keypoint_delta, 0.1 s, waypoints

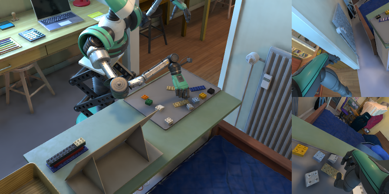R 214 1061 1278, 1 100 -3, 44 -3 -90, 14, tips 17 26 107, 17 67 107, 6 44 74, -10 41 66, -22 39 60. L 245 904 1933, 0 100 0, -92 0 38, 96, tips 15 12 123, 21 -106 124, 4 -106 125, -13 -107 122, -28 -104 102. Base. Camera 1115, 1 64 77, 100 -1 0

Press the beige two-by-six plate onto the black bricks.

R500504499503500497499500505t500500500m500499500r500500500l500500500 L500500500 B500500500
